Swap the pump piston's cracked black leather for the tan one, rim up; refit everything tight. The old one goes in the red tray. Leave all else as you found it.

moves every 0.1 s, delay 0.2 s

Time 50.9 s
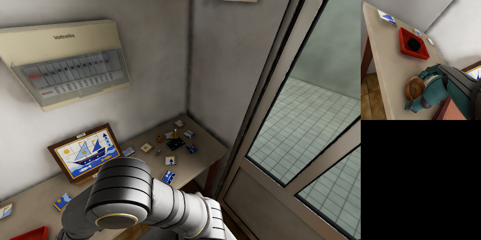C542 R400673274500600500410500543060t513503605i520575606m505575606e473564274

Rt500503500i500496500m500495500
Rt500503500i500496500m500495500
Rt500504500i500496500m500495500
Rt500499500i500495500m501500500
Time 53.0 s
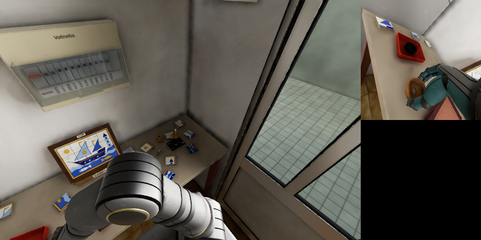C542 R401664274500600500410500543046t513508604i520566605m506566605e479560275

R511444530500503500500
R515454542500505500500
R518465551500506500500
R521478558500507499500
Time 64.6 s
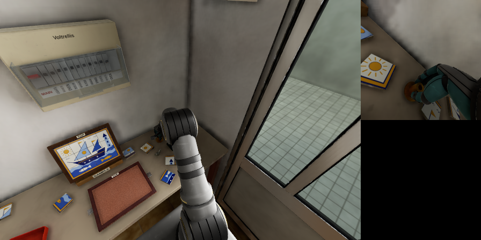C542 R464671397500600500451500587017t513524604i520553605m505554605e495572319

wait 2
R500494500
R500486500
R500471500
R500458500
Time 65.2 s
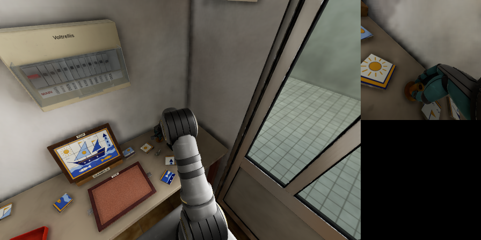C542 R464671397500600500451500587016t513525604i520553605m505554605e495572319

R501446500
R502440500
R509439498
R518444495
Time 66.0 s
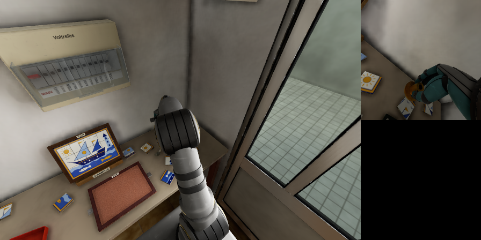C542 R469638396500600500451500587016t513525604i520553605m505554605e495560303

R538501488
R526502492
R513501497
R506500499
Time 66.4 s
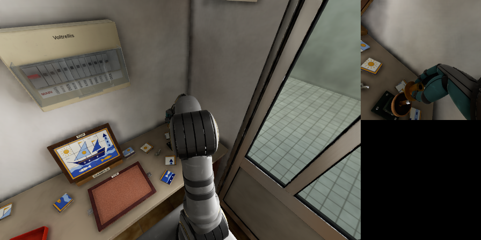C542 R487635390500600500451500587016t513525604i520553605m505554605e503556297

hold
hold
hold
hold
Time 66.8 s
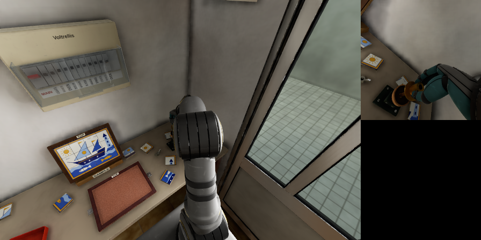C542 R489636389500600500451500587016t513525604i520553605m505554605e504556297

hold
R499501500
R499503500
R500505500
R500506501t500512497m500493497
R500506501
R500507500
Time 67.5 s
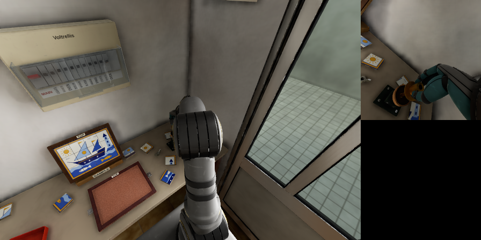C542 R489637389500600500451500587016t513525604i520553605m505554605e504556297

R501512500
R501517500
R500521500
R500522500e495505510
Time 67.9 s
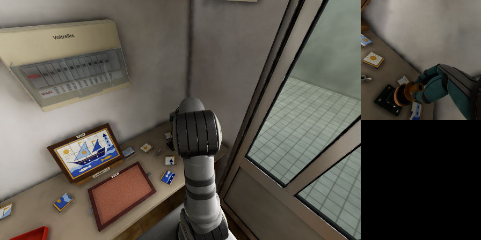C542 R489640389500600500451500587016t512525604i520553605m505554605e503557299

R500520500
R500517500
R500510500t502513496
Rt502510497i499495498m500495498
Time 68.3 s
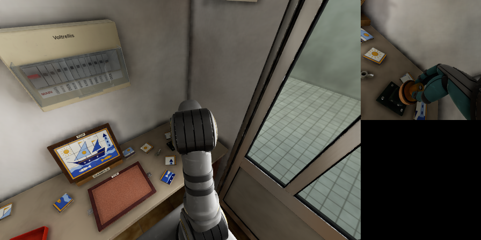C542 R489648389500600500451500587016t512525604i520552605m505554605e502558302

Rt500503499i500498499m500498499
R500500500t500499500i500501500m500501500
Rt500499500
Rt500498500i500502500m500502500
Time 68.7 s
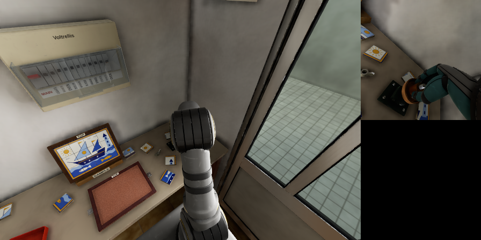C542 R489650389500600500451500587017t512524604i520553605m505554605e502559303

R500500501t500498500i500503500m500503500
Rt500494500i500506500m500506500
Rt500493500i500508500m500507500
Rt501494500i500507500m500506500
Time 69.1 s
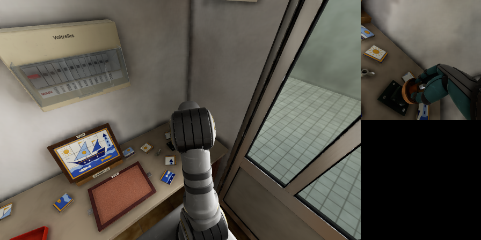C542 R489650389500600500451500587022t512522605i520556605m505557605e502559303

hold
hold
hold
hold
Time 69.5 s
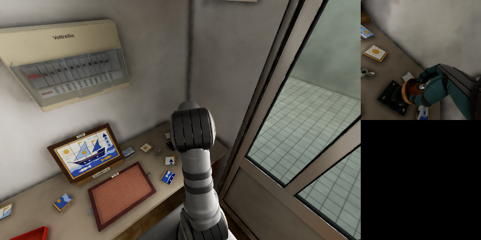C542 R489650389500600500451500587036t513515605i520564605m505564605e502559303

hold
R500494500
R500487500
R499475500
R497468499500499500500t500502500
R490470494500496500500t500506499i499498500m500498499
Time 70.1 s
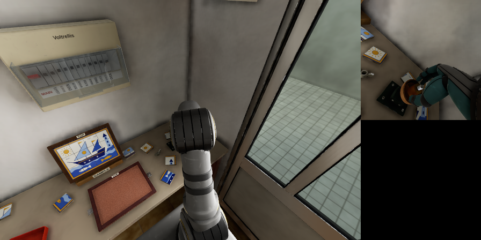C542 R489647389500600500451500587036t513515605i520564605m505564605e502558302

R481479487500493500500t500501500m500499500
R469490479500489500500i500499500
R459498472500485500500
R456509469500481500500
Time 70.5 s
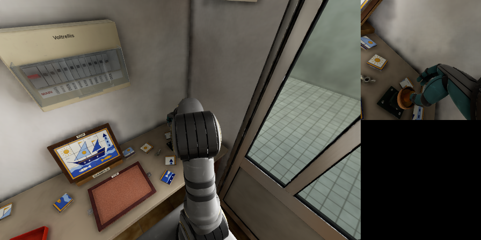C542 R484638385500600500445500583032t513517604i520562605m505563605e503555295

R458519470499480500500
R466534477499480500500
R475546484499481500500
R487552491500484501500
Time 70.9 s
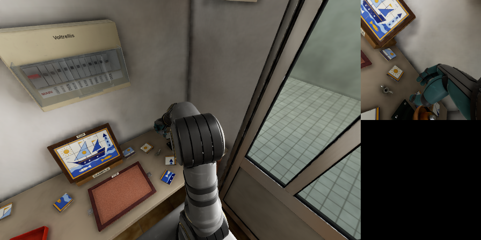C542 R469643375501600500427501568033t512517604i520562605m505563605e502555294

R495549496500487501500
R500538499500491501500
R500526501500494500500
R500513501
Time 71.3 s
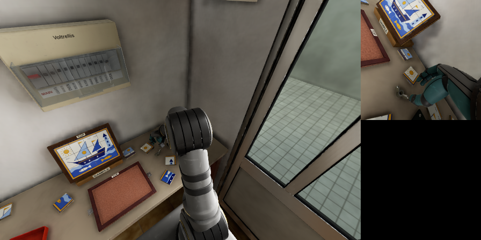C542 R465659373500600500417500556033t512517604i520562605m505563605e500559302

R500505500500498500500
hold
hold
hold
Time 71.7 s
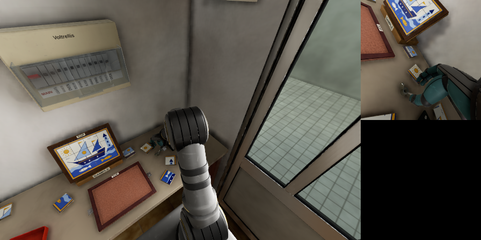C542 R465664373500600500415500552033t512517604i520562605m505563605e499561307

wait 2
R499504499500504500500
R497509497500507500500
R497519496500509500500
R497526496500507500500
R499527497500505500500
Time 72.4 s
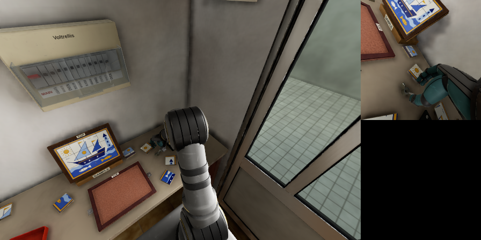C542 R465665372500600500417500555033t512517604i520562605m505563605e499561307

R499521499
R500512500
hold
hold
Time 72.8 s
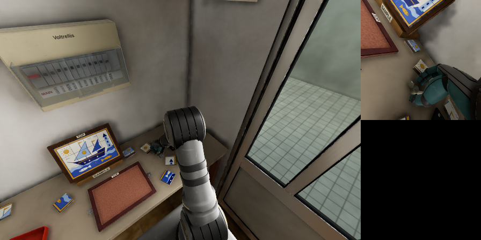C542 R464674371500600500421500561033t512517604i520562605m505563605e498565312

Rt500503500i500498500m500498500
Rt500505500i500496500m500495500
Ri500496500
Rt500505500i500496500m500495500
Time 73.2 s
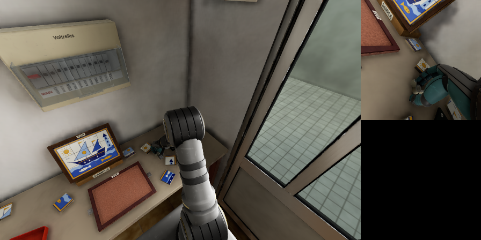C542 R464675371500600500421500561030t513518605i520560605m505561605e498565312

Rt500505500i500496500m500495500
Rt500505500i500496500m500495500
Rt500505500i500496500m500495500
Rt500505500i500496500m500495500
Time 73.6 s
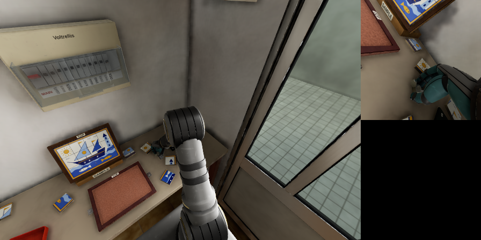C542 R464675371500600500421500561021t513522605i520556605m505555605e498565312

Rt500506500i500496500m500495500
Rt500502500i500496500m501500500
Rt500501499i500495500
Rt500504499i499500500m500498499
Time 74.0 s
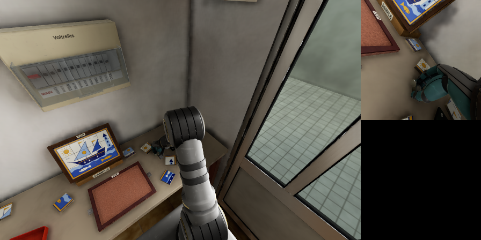C542 R464674371500600500421500561014t513525605i520551605m505551606e498565312

Rt501509498i499499499m500495498
Rt501513497i499498499m499494498
hold
Rt501511497i500496499
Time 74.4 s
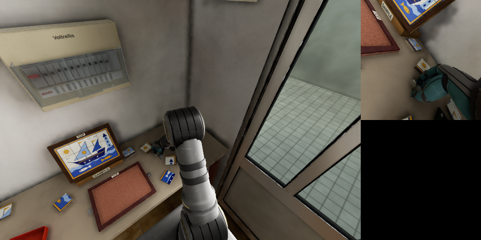C542 R464675371500600500421500561013t513525605i520551605m506551605e498565312

hold
hold
R500495500500501500500
R500488501500503500500
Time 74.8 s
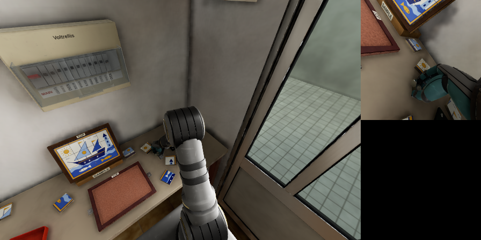C542 R464675371500600500421500561012t513527605i521551605m505551605e498565312

R500474501500507500500
R500462501500511500500
R500451500500514500500
R502444502500517500500
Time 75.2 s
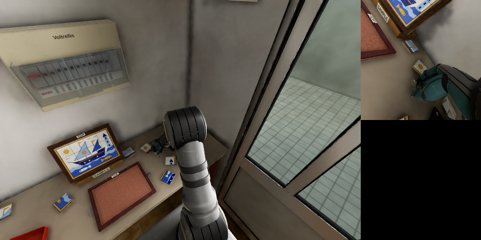C542 R464667371500600500425500566012t513527605i521551605m505551606e499561306

R506444505500519500500
R512447509500520500500
R520457515500521500500
R527467520500522500500
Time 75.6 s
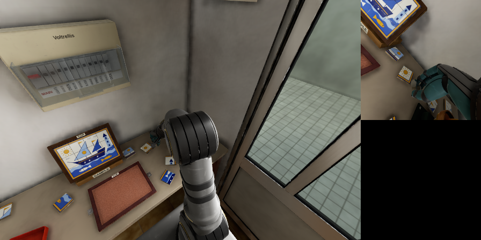C542 R466648372500600500441500581012t513527605i521551605m505551606e501555293

R534480526499522500500
R539489530499521500500
R541497531500519500500t500509498
R539501529500517499500
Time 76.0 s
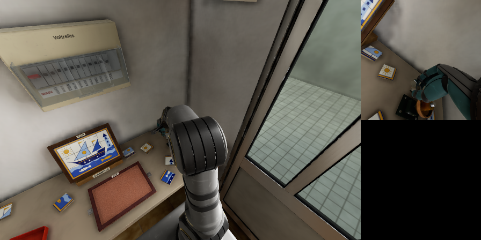C542 R477639380500600500464500593012t513527605i521551605m505551606e502554290

R530502522500513499500
R520501515500509500500
R510501508
R504500503501502500500
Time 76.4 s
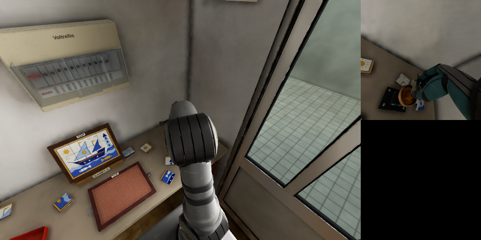C542 R488639388500600499480501598012t513527605i521551605m505551606e500556294

R501500501
hold
hold
hold
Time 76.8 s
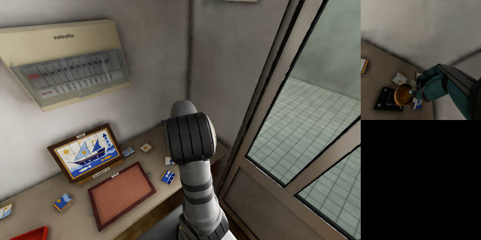C542 R489639389500600500482500598012t513527605i521551605m505551606e500556295

hold
R500503500
R500505500
R500506500
R500506500
R500506500
R500506500
